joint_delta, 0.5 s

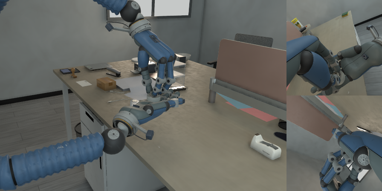R joints 56 -12 134 45 150 35 -113, 833 339 354, 16 52 84, 26 80 -55, 45, tips 92 165 119, 46 229 155, 8 244 164, -30 230 156. L joints 141 -2 -22 85 -119 42 103, 801 356 286, 0 -2 -100, -92 40 0, 10, tips 26 -56 198, 42 -90 199, 11 -93 199, -19 -69 90. Torso joints 180. Camera 968 -557 625, -21 91 -37, 97 23 2

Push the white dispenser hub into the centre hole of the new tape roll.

R500503496504500493510499t500500500i500500500m500499500r499500500 L498500500499501499499490t501489497i498506498m500505498r500500500
